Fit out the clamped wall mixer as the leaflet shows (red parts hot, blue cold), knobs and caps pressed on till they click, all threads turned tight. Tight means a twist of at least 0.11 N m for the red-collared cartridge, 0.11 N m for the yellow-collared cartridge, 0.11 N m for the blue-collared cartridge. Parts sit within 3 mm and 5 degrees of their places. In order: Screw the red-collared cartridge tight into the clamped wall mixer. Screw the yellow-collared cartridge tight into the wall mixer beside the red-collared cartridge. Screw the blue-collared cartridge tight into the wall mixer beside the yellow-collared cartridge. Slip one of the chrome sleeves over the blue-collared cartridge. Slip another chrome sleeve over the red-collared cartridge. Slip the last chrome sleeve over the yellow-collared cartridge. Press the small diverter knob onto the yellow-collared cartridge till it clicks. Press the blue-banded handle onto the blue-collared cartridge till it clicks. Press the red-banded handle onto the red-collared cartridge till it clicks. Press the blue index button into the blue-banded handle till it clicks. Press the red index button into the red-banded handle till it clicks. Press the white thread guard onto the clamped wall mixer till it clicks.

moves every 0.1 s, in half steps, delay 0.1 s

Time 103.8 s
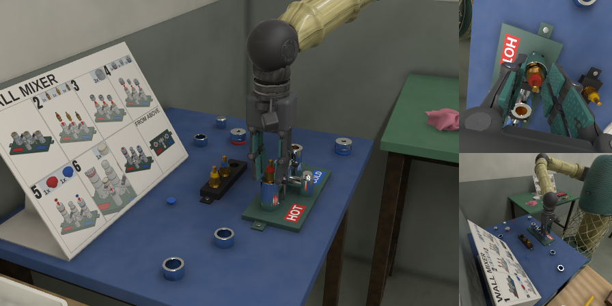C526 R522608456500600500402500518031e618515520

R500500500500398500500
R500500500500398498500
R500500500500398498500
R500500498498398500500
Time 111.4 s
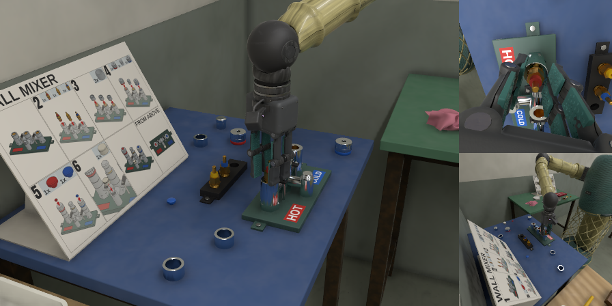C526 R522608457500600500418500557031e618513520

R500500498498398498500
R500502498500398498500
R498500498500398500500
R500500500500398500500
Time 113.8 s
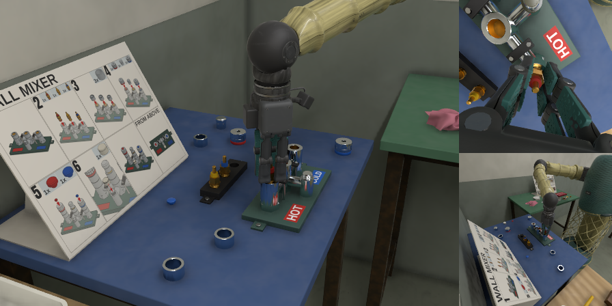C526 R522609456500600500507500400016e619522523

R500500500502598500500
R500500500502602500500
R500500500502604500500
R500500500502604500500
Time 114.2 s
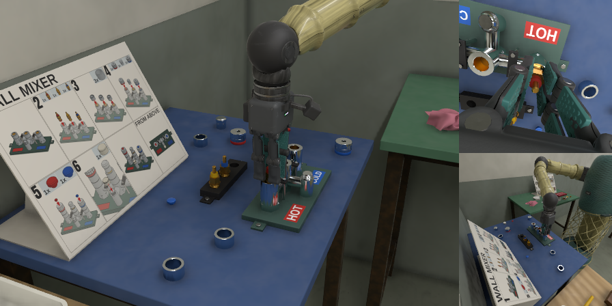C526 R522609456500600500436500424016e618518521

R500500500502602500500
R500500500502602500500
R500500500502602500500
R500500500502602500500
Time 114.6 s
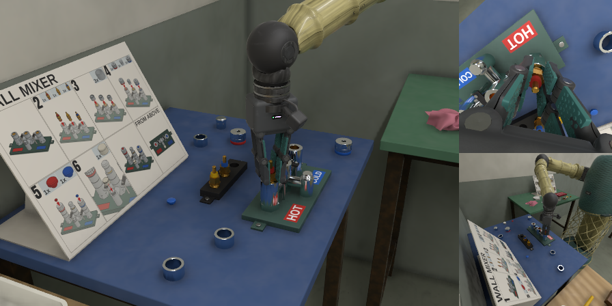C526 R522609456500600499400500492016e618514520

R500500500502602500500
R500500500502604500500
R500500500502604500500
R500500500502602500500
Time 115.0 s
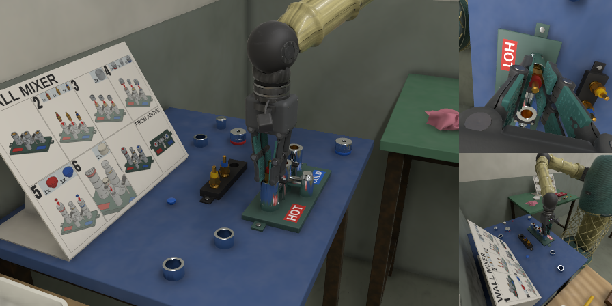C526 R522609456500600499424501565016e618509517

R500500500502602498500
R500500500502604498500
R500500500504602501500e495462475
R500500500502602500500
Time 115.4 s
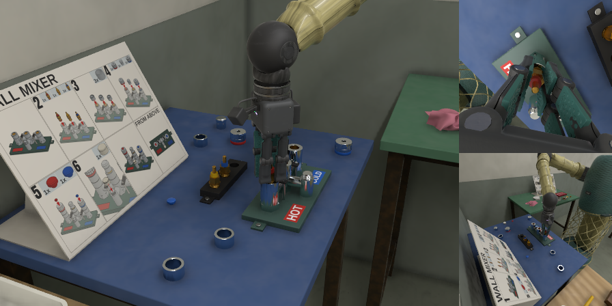C526 R522609456500600499492501600016e617502514

R500500500502604498500
R500500500502604498500
R500500500502604500500
R500500500502596500500e493460464
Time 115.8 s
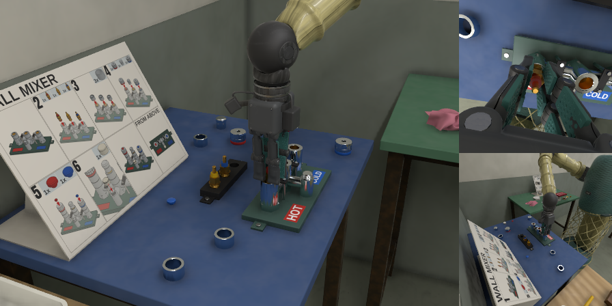C526 R522609456500600499566501575016e616495508

R500498500502584498500
R500498500502568498500
R500498500502550500500
R500498500502526498500
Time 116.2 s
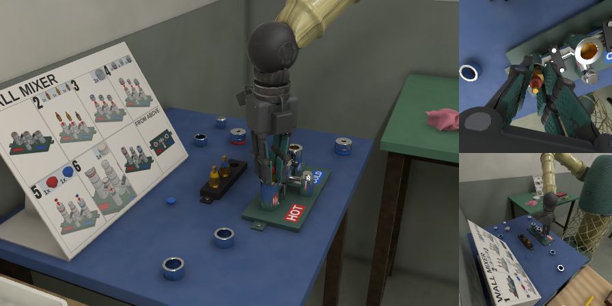C526 R522609456500600500595500533016e615489503

hold
R500498500500504500500
hold
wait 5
R500498500500502500515
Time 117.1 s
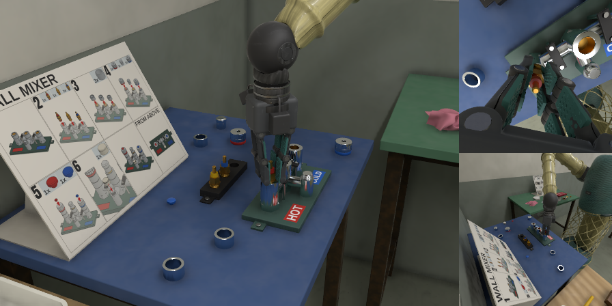C526 R522609456500600500596500530016e615489502

hold
hold
hold
hold
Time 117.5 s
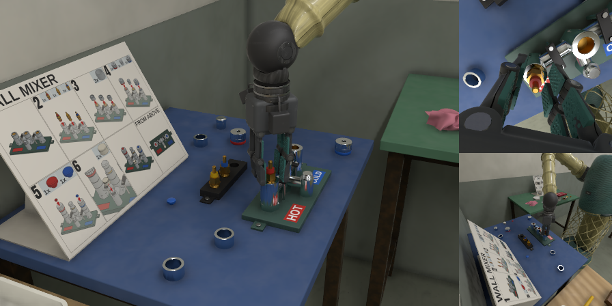C526 R522609456500600500596500529031e615489502

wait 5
R500466500500498500500
R500432500500492500500
R495422503500480500500
R486432509500470500500
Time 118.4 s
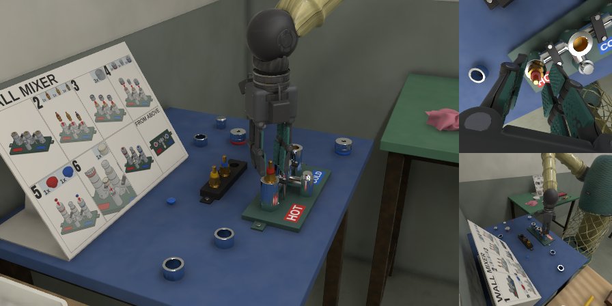C526 R522599456500600500594500533031e618484503

R465458524500466500500
R451486533500464500500
R446514536500462498500
R446530536500462500500
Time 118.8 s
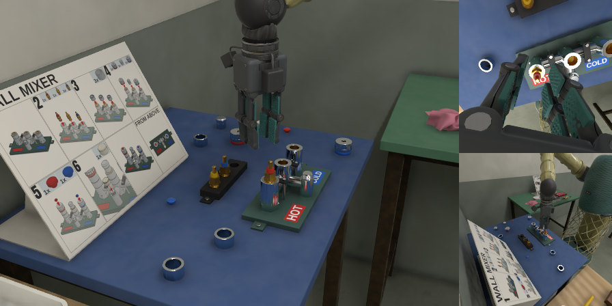C526 R514592462500600500582500557031e616490505

R450540535500464500500
R453544533500464500500
R453548531500464502500
R453548529500464502500
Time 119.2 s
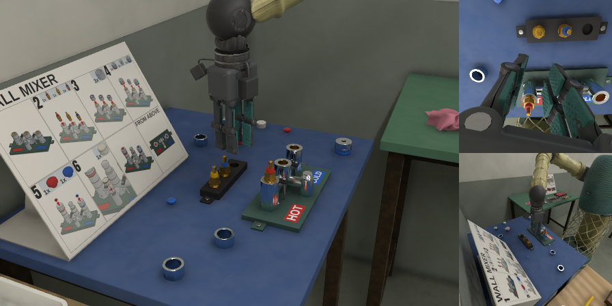C526 R503601470501600500563500578031e610505505

R460544525502468502500
R471538521502474500500
R484522511502484500500
hold
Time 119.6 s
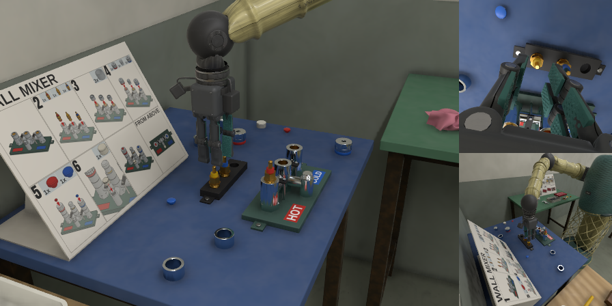C526 R495610475501600500544499590031e606515503

R500500498500500502500
hold
R500504500
R500526500
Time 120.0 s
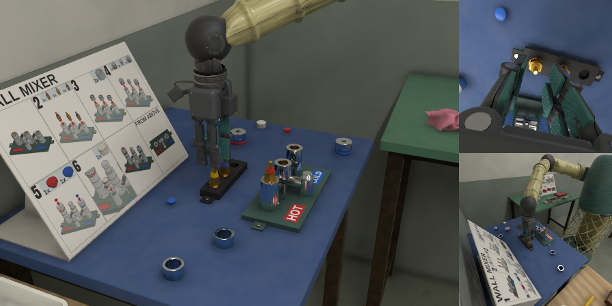C526 R495610475501600500543500590031e606515503

R502550498
R502556498
R500542500
R500522500
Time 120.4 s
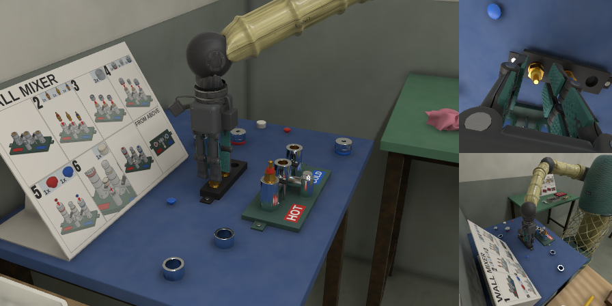C526 R495620475501600500543500590031e605521503

R500506500
hold
R500498500500500502497
R500500500
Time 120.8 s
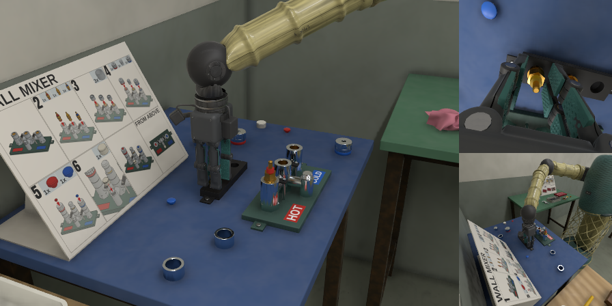C526 R495622475500600500543500590029e605522503

hold
hold
R500500500500500500472
hold
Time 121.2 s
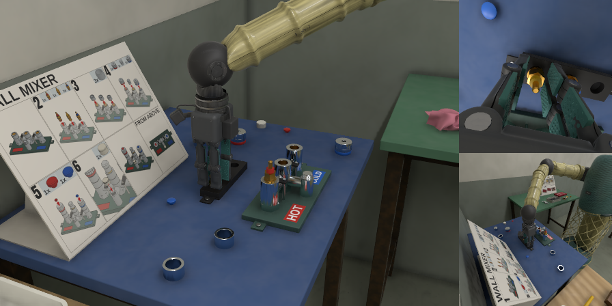C526 R495622475500600500543500590020e605522503

hold
hold
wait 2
R500464498500496500500
R502428498500488500500
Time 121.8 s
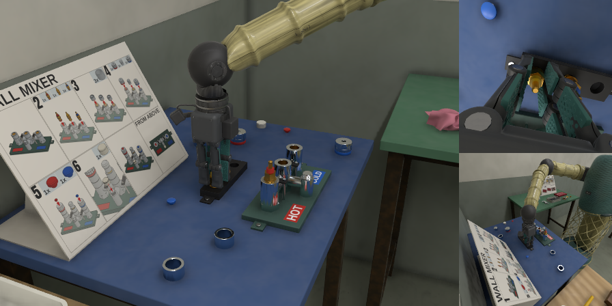C526 R495619475500600500542501591019e606520503

R513410498500476498500
R525412499500468498500e523442517
R537416499500464500500e533434527
R551424498500464500500
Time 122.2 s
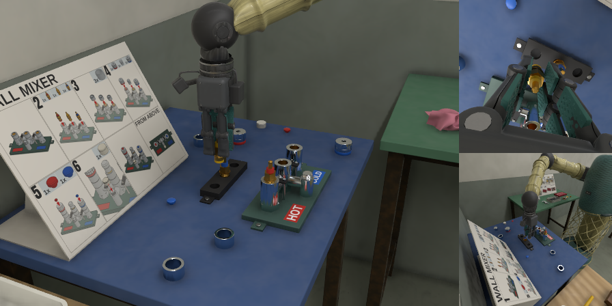C526 R500600475499600500521500598019e611507508

R568434497498464498500
R576446497498462498500
R582464496498462498500
R589486495498462498500
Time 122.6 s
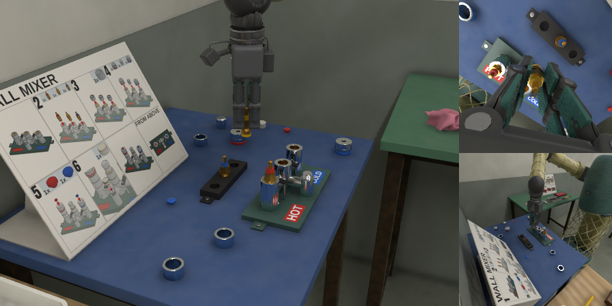C526 R516588474499600500493500600019e623495518

R580518496498462498500
R564550496500464498500
R537566497500470498500
R515564499498476498500
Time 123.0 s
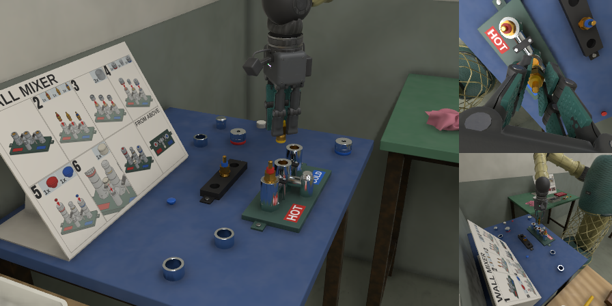C526 R530596473499600500467500594019e630497527

R504538499500486498500
R502512498500496500500
hold
hold
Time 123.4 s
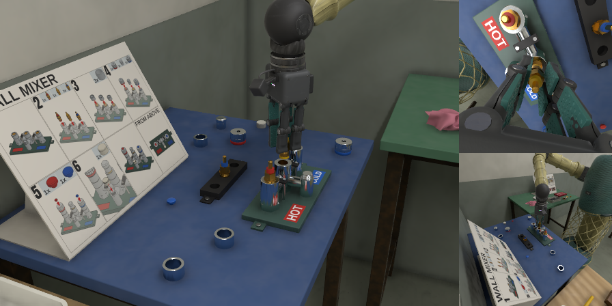C526 R531601473500600500461500592019e629500527

hold
R498502502
R498504500
R498508500
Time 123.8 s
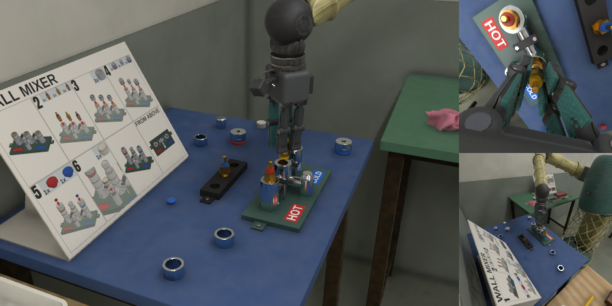C526 R530602474500600500461500592019e629500527

R498510500
R500510500
R500510500
R500510500
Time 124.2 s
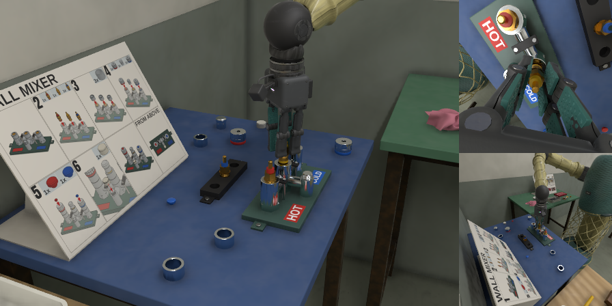C526 R530604474500600500461500592019e629502527

R500510500
R500512500
R500510500
R500510498
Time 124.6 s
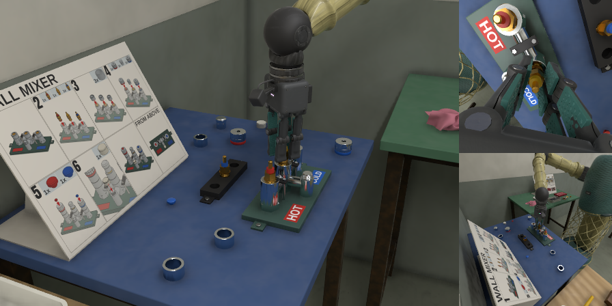C526 R530607474500600500461500592019e628503527

R500510498
R500508500
hold
hold
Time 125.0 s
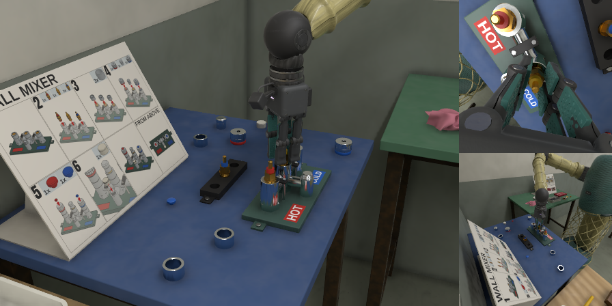C526 R530608473500600500461500592019e628504527

R502504500500542500500
R502504500502586500500
R502502500502600500500
R502502500500602500500
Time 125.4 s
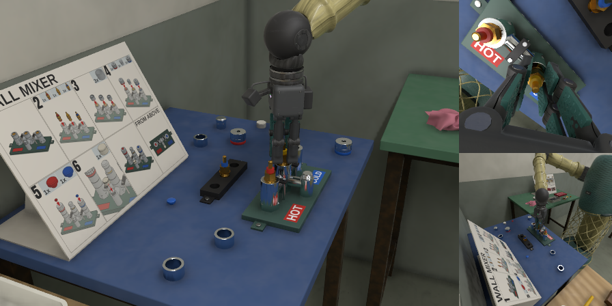C526 R530608473500600500511500599019e627499525

R502502500500602500500
R502500500502600500500
R502500500502602500500
R502500500502602500500e491460465
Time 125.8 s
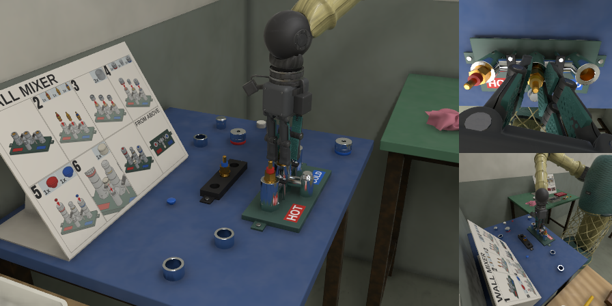C526 R530608473500600500577500564019e626493520

R502500500502602500500
R502500500500602500500
R502500500502602500500
R502500500502602498500
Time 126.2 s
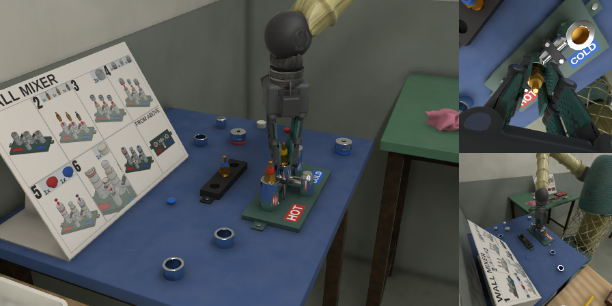C526 R530608473500600500600500492019e624485512

R502500500500602498500e488460449
R502500500502594500500
R502500500502558498500
R502500500500520498500
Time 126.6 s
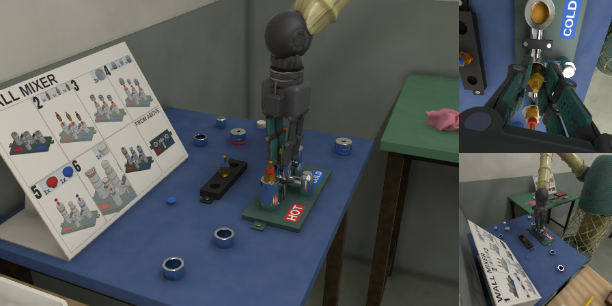C526 R530608473500600500576500435019e622478503

hold
hold
R500498500500500500500
hold
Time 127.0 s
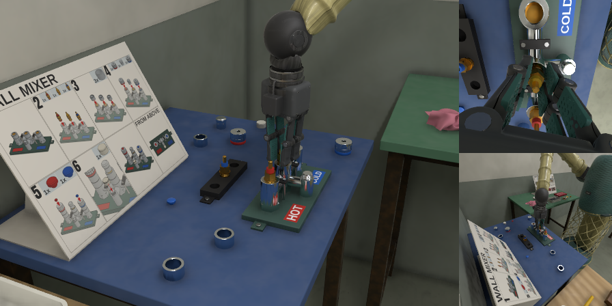C526 R530608473500600500575500433019e622477503

hold
hold
R502500500500500500512
R502500500500492500500
R502500500500454498500
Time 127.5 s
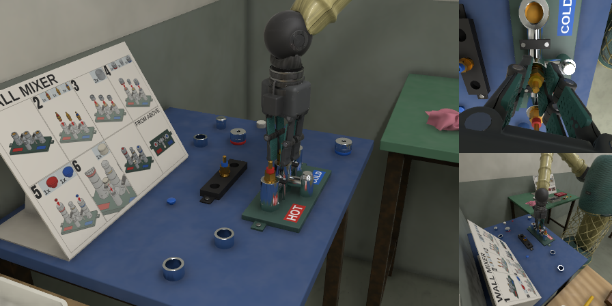C526 R530608473500600500576500435031e622478503

R500500500500414498500
R500502500500396500500
R500500500500392500500
R500500498500392500500
